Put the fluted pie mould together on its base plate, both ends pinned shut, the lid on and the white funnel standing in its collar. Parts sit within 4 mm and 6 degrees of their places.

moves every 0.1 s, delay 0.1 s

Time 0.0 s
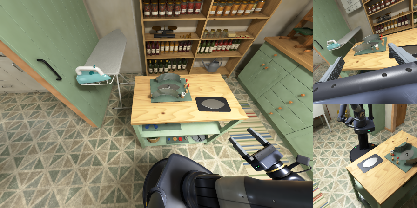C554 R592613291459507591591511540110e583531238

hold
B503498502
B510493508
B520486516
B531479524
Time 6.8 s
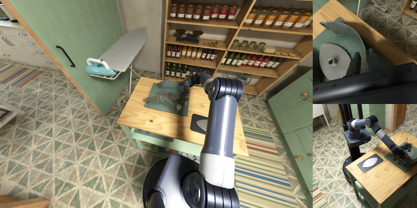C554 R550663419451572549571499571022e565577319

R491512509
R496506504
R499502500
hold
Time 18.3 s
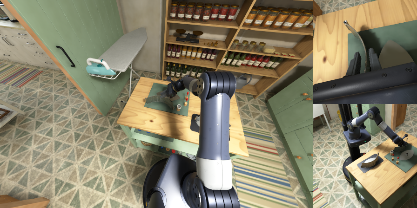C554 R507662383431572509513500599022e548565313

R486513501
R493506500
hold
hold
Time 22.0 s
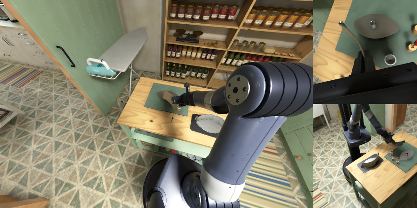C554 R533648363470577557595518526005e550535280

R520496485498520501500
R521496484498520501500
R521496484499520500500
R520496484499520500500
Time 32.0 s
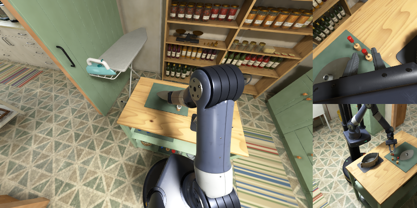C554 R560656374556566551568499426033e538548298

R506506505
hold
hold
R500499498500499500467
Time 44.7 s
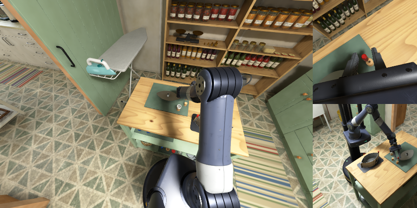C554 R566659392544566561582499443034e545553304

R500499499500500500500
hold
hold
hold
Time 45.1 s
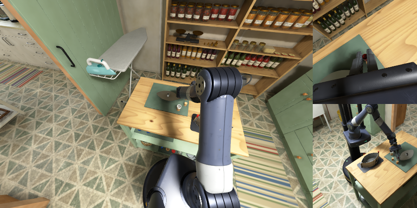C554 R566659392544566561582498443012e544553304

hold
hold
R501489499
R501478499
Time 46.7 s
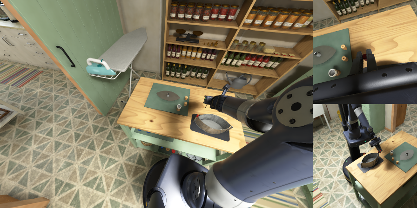C554 R590635351516571569598495482011e560528261

R527494455500493499500
R527494456501494499500
R527494456501495499500
R528493456502496499500
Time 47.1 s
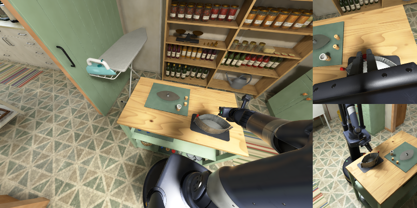C554 R602632331509570571600495492011e560526250

R528494457502497499500
R529496456502499499500
R529501457501504501500
R528505459500508503500
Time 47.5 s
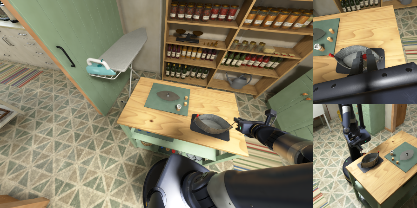C554 R614630312509567574600495492011e561525244

R526509462499509504500
R523512467499508504500
R518511476
R512509484499502501500
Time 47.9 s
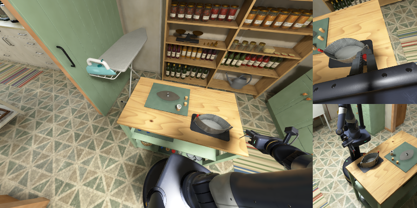C554 R623634298513568572598500482011e568526243

R506505492
R502502497500501500500
hold
hold
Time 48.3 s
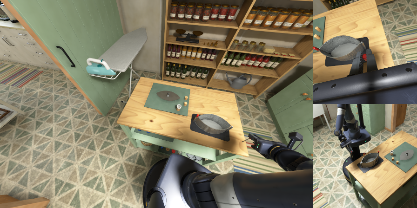C554 R625636296514568572598500481011e570527243

hold
hold
R500500501
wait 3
R500500508
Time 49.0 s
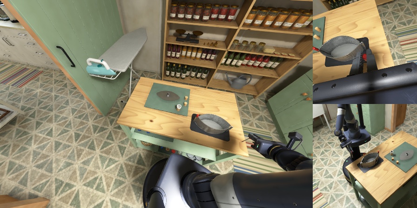C554 R625636296514568572598500481011e570527243

R501500517
R502501525
R501501530
R500501531
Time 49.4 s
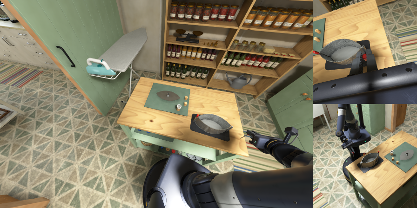C554 R626636304514568572598500481011e572527246

R500500531
R500501528
R500502525
R500505516
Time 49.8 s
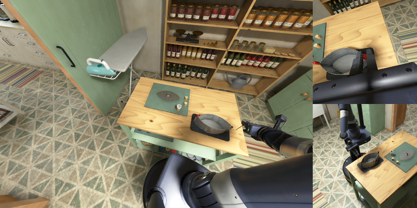C554 R625637317514568572598500481011e574529252

R500509508
R500506502
hold
R500500499
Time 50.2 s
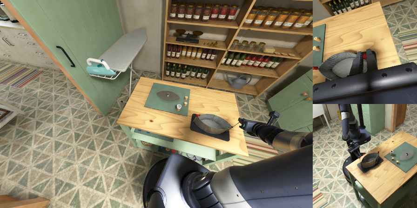C554 R625639321514568572598500481011e576530254

hold
hold
R501501500
R501503500
R500504499
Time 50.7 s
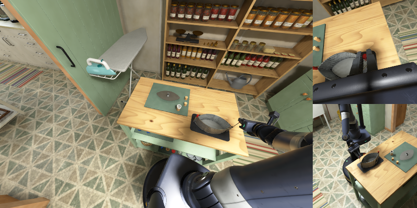C554 R626640321514568572598500481011e577530254

R500505499
R500505500
R500505500
R500506499
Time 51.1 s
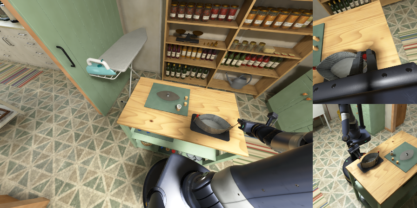C554 R626642321514568572598500481011e579531255

R500506500
R500505500
R500505500
R500505500
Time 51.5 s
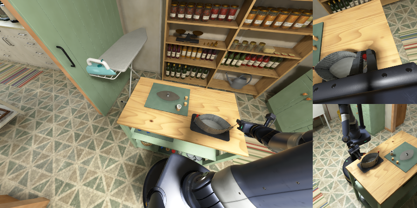C554 R626645321514568572598500481011e581532257

R500505501
R500505501
R500505500
R500505500
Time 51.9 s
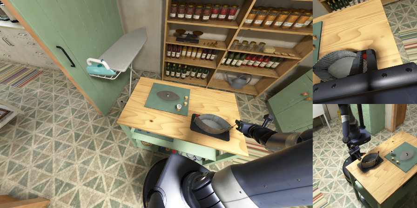C554 R626647322514568572598500481011e583533258

R500505500
R500505500
R499505500
R499505500
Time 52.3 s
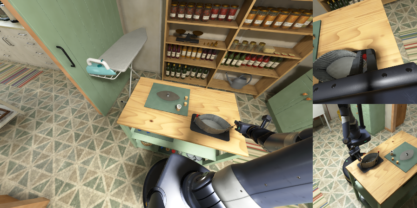C554 R626649322514568572598500481011e585534259

R500505500
R500505500
R500505500
R500505499
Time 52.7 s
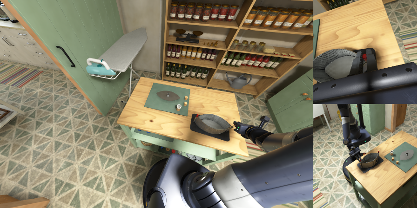C554 R626652322514568572598500481011e587536261

R500505499
R500505499
R500505499
R501505499
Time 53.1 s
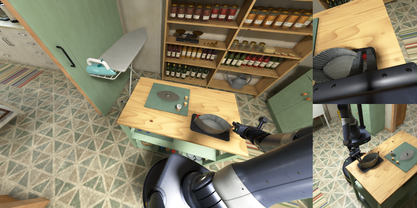C554 R626654322514568572598500481011e589537262

R500505499
R500505499
R500505499
R500505499
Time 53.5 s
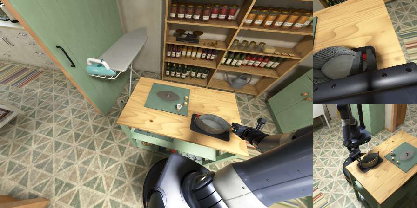C554 R626657321514568572598500481011e591538263

R500505499
hold
hold
hold
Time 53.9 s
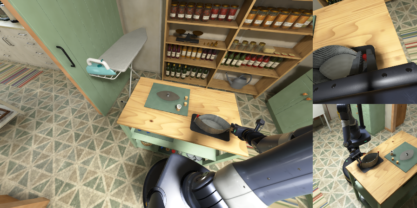C554 R626658321514568572598500481011e592539264

R502499498500500500520
R503498496
hold
hold
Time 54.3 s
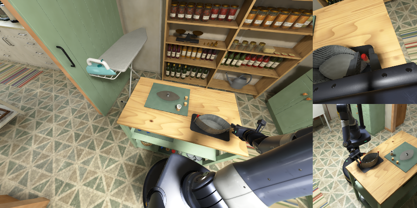C554 R627658320514568572598500481031e593539263

hold
R499493492
R496486485500500500515
R486480486500498500500
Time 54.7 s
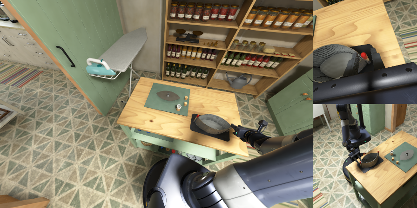C554 R626655317514568572598500481036e590537260

R475480494500495500500
R466488510500493500500
R461496525500491500500
R459501532500490500500
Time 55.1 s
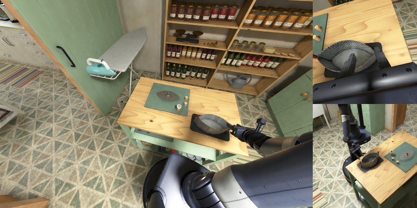C554 R613650321507568573600500491046e580532259

R459501533500490500500
R458501532500489500500
R458500532500489500500
R460500532501490500500
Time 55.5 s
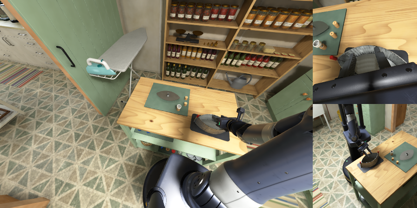C554 R594650335496569573600500506046e575532266

R459501532501490501500
R459501531500490501500
R459500532500490500500
R460501531500490500500
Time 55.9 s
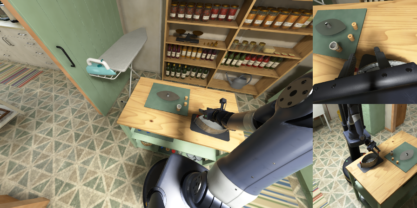C554 R576651349485569571598500521046e569534275

R460501531500490500500
R460500531501489500500
R459500531501489501500
R461500530500490501500
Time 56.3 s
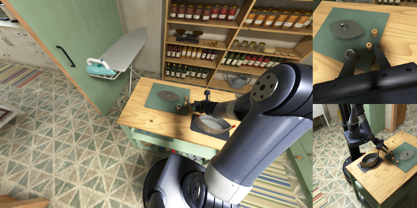C554 R558651363474568568593500537046e563537283

R461500530500491500500
R465500527501491500500
R469500523501492500500
R477500517500494500500
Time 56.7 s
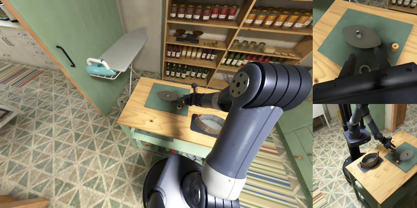C554 R543652375465568564587499549046e557541290

R485499511500496500500
R493499505
hold
hold
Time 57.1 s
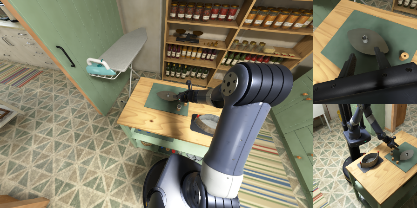C554 R538652378463569563586499552046e555543292

R501499499
R500500500
R498505505
R495512512
R490520519
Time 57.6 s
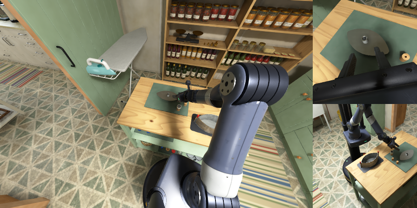C554 R537655381463569563586499552046e555545296

R486525524
R484528526
R485528527
R486525524
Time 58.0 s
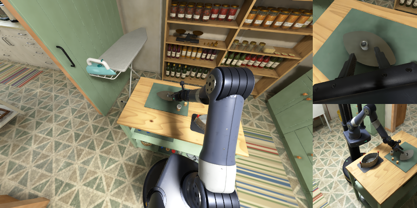C554 R530667392463569562586500552046e551557308

R488520519
R491515514
R494512511
R497505506
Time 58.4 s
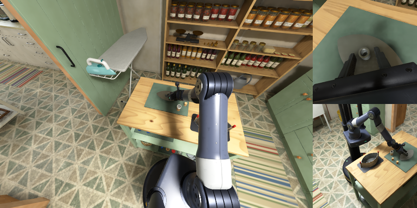C554 R526675400463569563586500552046e549565314

hold
hold
R501499499500500501460
R501499499500500501460
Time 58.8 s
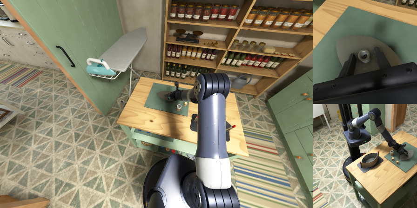C554 R526675400462568563586500552046e549566314

R500499499500500500460
R500499498500500500464
hold
hold
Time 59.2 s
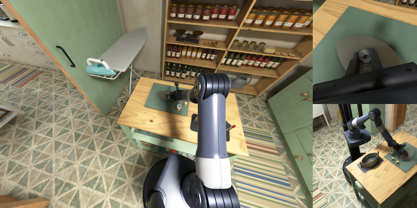C554 R526675400462568562586500552025e549566314

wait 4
R501498498
hold
hold
hold
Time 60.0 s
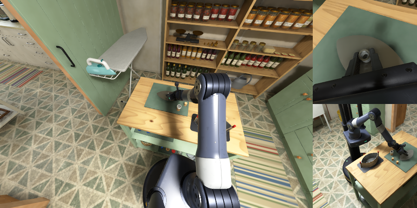C554 R526675400462569562586500552025e549566314

R502488498
R504477496
R510470488
R516469479
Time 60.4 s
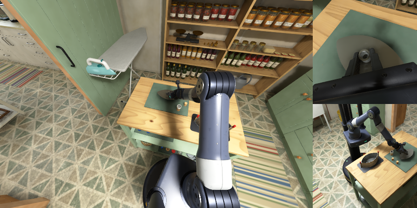C554 R528668398462569562586500551025e550560310

R523472469501501500500
R528479462
R531483459500501500500
R531483458
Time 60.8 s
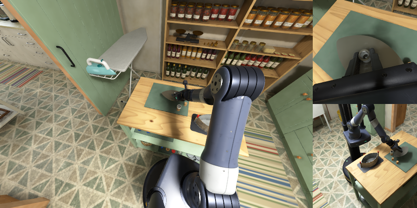C554 R540658383463568563587500550025e556548298

R530483458
R531483458500501500500
R531483458
R531483458500501500500
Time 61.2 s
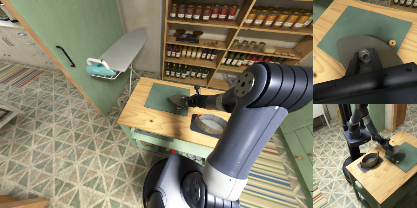C554 R553651365464568564587500549025e563538285

R531484459
R531483459500501500500
R531483458
R531483458500501500500
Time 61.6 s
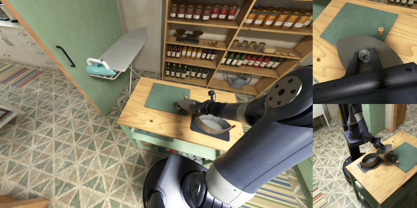C554 R566644347465568564588500548025e566532270

R530484459
R531484458500501500500
R532488458
R531493459500501500500
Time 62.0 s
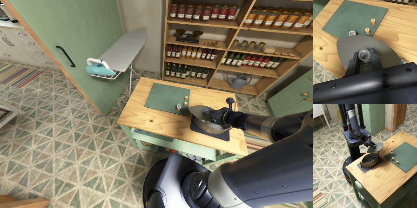C554 R580637330466568565589500547025e567528256

R531501459
R531510459
R527517465
R522520472
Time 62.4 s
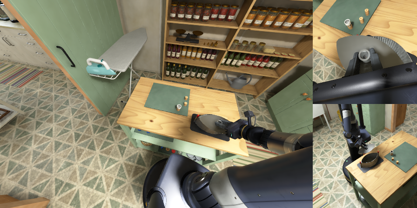C554 R592641313466568565589500546025e574529252

R516518479
R511514486
R505508493
hold
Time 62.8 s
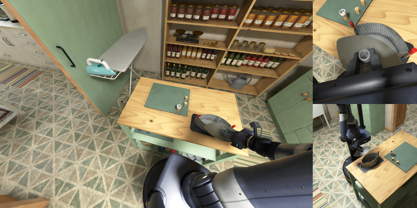C554 R597647307466568565589500546025e582532253

hold
hold
R500499499500501500500
hold
R501499504
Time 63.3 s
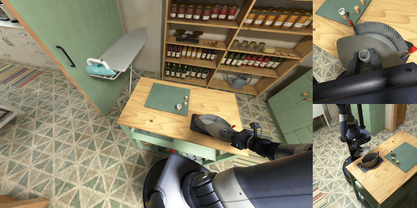C554 R597647306467568565589500545025e582531252

R502499511
R502499520
R502500527
R501500532
